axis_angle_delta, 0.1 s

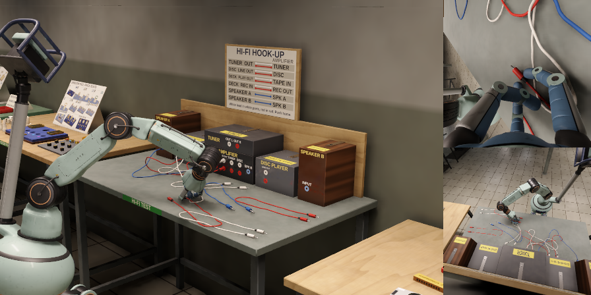R 416 -271 20, 10 70 -71, -9 -70 -70, 30, tips 0 29 102, 17 12 146, -16 11 147. Base. Camera -935 -1950 745, 66 71 -24, 73 -68 0

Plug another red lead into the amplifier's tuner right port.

position: 0.0 -0.2 -0.6; rotation: -0.64 0.73 -0.23 0.4; gripper: 5.1; index: 0.6 1.6 0.3; middle: -0.8 1.6 0.3
